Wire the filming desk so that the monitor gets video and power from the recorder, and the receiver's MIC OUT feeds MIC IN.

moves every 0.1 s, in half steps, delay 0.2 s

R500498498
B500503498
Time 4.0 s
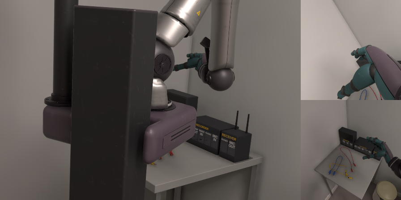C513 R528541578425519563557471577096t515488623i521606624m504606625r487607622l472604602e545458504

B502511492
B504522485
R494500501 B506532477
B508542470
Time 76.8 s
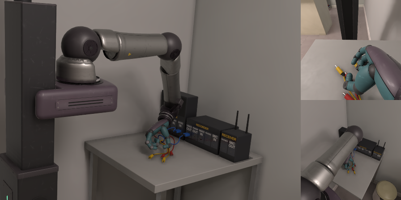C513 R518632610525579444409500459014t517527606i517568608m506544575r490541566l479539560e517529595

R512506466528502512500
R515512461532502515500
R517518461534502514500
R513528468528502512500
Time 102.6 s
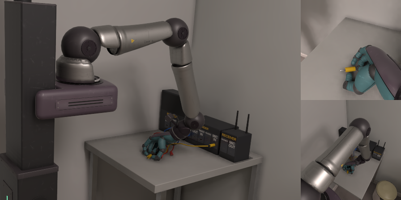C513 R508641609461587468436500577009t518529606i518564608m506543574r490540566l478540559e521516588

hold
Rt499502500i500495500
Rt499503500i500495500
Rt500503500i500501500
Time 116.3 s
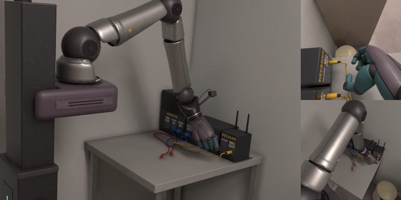C513 R568624611550580533520526406015t517526606i518568608m506543574r490540566l479540559e511498593

R436502526488544484500
R436504526485546489500
R434506527484546492500
R434510527484546496500
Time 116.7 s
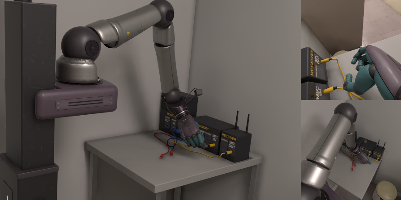C513 R559624615564576514498519402015t517526606i518568608m506543574r490540566l479540559e506504601

R433510527485546498500
R433512527486546501500
R433514527487546505500
R431516529488546509500
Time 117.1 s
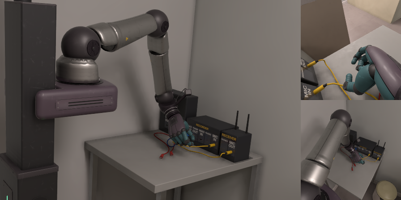C513 R548626618566574490473511404015t517526606i518568608m506543574r490540566l479540559e503514607

R433516527489546513500
R433516527491546515500
R436516526491546515500
R442514525493540514500
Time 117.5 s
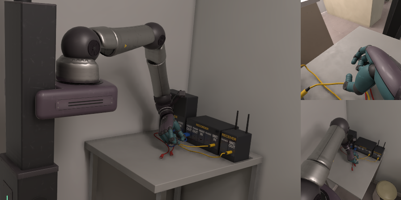C513 R537628623557576468448502414015t517526606i518568608m506543574r490540566l479540559e502527609

R451514520495534512500
R462510514498526509500
R471506509498520507500
hold
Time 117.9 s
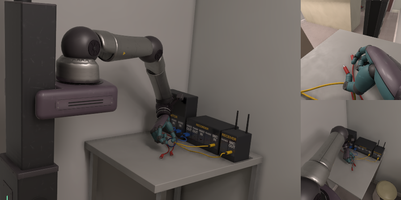C513 R527631626542578454431495428015t517526606i518568608m506543574r490540566l479540559e500537610

R492502500
R498500499500502500500
hold
hold
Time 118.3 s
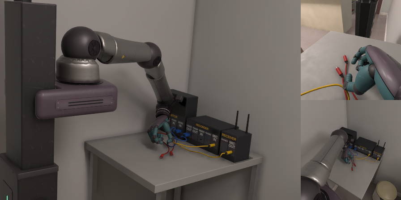C513 R524632627537578450426492433015t517526606i518568608m506543574r490540566l479540559e500540610

hold
R505500488503500503500
R511502477506500509500e517478487
R520504464512502514500
R526506454515502517500
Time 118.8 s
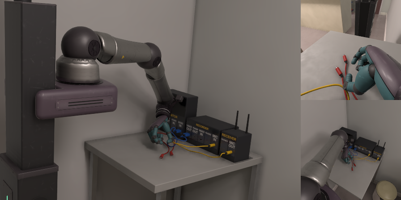C513 R524632627537579450426492433015t517526606i518568608m506543574r490540566l479540559e500540610

R528512448515502519500
R530516445515502521500e561488448
R524524455513502517500e549506455
R517528469e531520468
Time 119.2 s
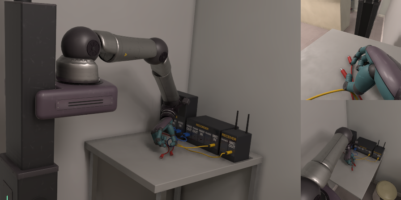C513 R528634621529585456426490433015t517526606i518568608m506543574r490540566l479540559e507535605

R508528484
R502524493502500501500
R499516504
R497508513501500498500
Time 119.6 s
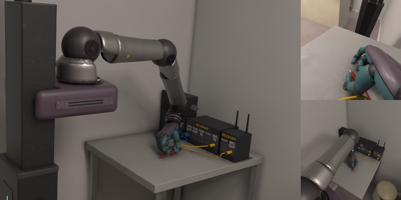C513 R531638616522589460426488433015t517526606i518568608m506543574r490540566l479540559e513536599

R496502517499498496500
R497502519
R496502516499498496500t499499500
R497502513
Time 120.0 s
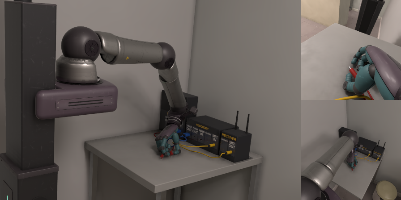C513 R531640618523589460427489433015t518526606i518568608m506543574r490540566l479540559e511540601

Ri499500500
Rt498498501
hold
R500500498t499503501i501495500
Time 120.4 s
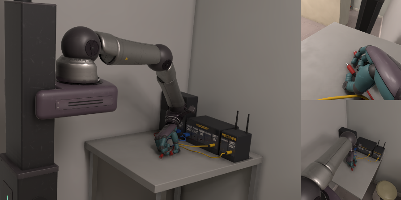C513 R530640620525588460427490433015t518526606i517568607m506543574r490540566l479540559e510541602

hold
Ri500495500
Rt499503500i500495500
Ri500495500
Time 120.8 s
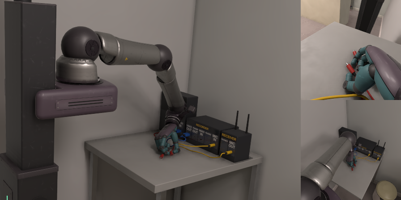C513 R530640620525588460427490433011t518528606i518565608m506543574r490540566l479540559e510541602

Rt500503500i501495500
Rt500503500i501495500
Rt500503500i501495500
Rt499501500i500497499
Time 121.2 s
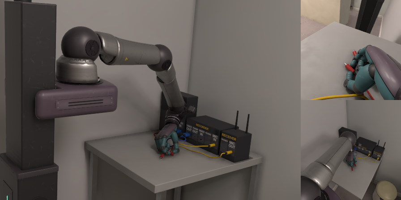C513 R530640620525588460427490433005t518531606i518559608m506543574r490540566l479540559e510541602

Rt500507497i501492496m500500498r500501498l500500499
Rt501512494i502488492m500500497r500500497l500500497
Rm500500497r500500497
Rt501507497i501493496m500500497r500500497l501500498
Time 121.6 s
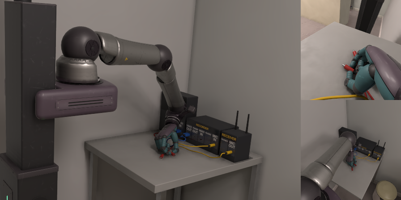C513 R530641620525588460427490433001t518534606i519556608m506543573r490541565l479540558e510541602

Rt500505498i499494497m500500497r500500497l501501498
Rm500500497r500500497l500501498
Rt501506498i501493497m500500497r500500497l500500498
Rm500500497r500501497l500500498
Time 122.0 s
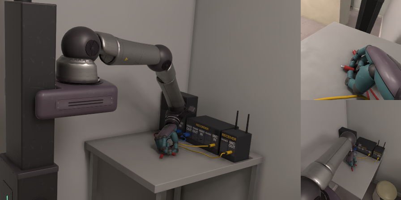C513 R530640620525588460427490433000t517535606i519556608m506543569r490540562l479540556e510541602

Rt501507497i501492496m500500497l500501498
Rt501509496i501490494m500500497r500501498l500501498
R500494498500500498500t502510495i502489493m500501498
R500490498501500496500t502512495i503488493r499501499l500501499
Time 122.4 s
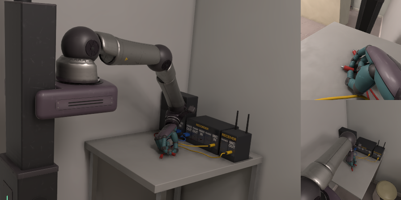C513 R530640620525588460427490433000t517535606i519556609m506543565r490541558l479541553e510541602

R500480498502500493500t502510495i502489493m500501499r499501499
R500468498506500490500t501506497i501493496m500501499
R499456496507500488500r500501499l500500499
R499452496507500486500i498493496
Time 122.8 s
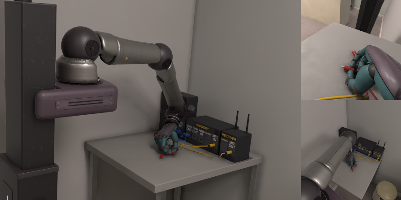C513 R530639620527588461427492432001t517534606i522555609m506545563r490542556l478542551e511537602

R499462496505500488500
hold
hold
hold
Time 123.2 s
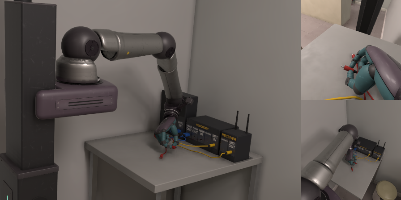C513 R530632620533587464427500432001t517535606i519555609m506545562r490543556l478542550e512527601

hold
R500494502500494498500
R503492505499488494500
R507490511500478490500
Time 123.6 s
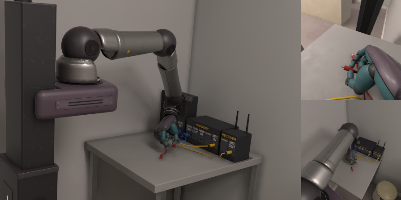C513 R531632620534587464427501432001t517535606i519555609m506545562r490543556l478542550e512527601

R509488512499470486500
R510486516500462484500
R511484518500458482500
R511482520501456481500
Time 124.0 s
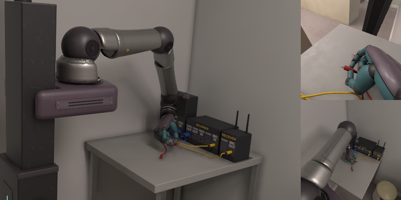C513 R532630623543585468436504423001t517535606i519555609m506545562r490543556l478542550e510525603

R513482519504456483500e463460526
R513484519506454482500e465460523
R515486521506454484500
R514488521509454487500
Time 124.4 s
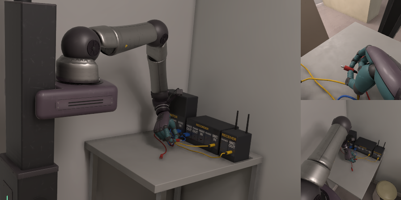C513 R535627627559579484460511409001t517535606i519555609m506545562r490543556l478542550e503517608

R515490521510454491500
R515490519511454495500
R515494519512452499500
R515496519513452503500
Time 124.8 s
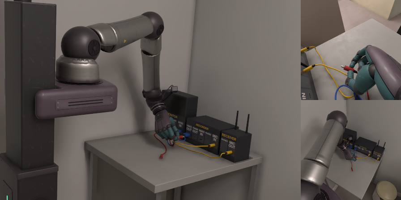C513 R538626631565576502483517403001t517535606i519555609m506545562r490543556l478542550e500513609

R515498519512452505500
R515502519511454510500
R513504519509454512500
R513506517510454514500
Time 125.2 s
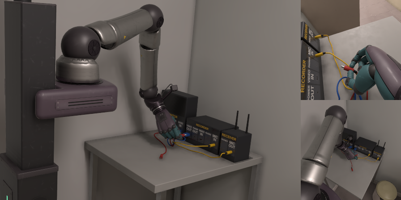C513 R540625636559576527512524404001t517535606i519555609m506545562r490543556l478542550e500505607

R513506517508454515500
R515506517506454517500
R517506518504454517500
R519508520502454518500
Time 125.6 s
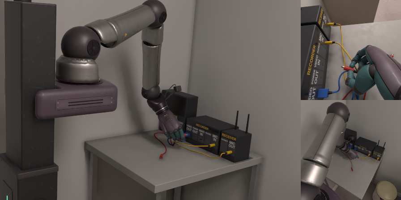C513 R542627640544579544534530411001t517535606i519555609m506545562r490543556l478542550e502501603

R520510522500456518500
R525512525499462519500
R528514528498468517500
R528516528498478515500t500506497i502492495
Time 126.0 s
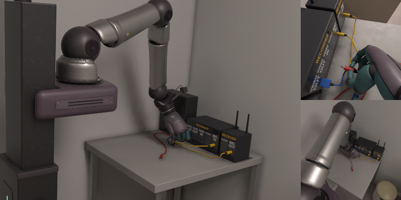C513 R544629644525582552550535421001t517535606i519555609m506545562r490543556l478542550e506500599

R526514522497488511500
R518508516498494507500
hold
hold
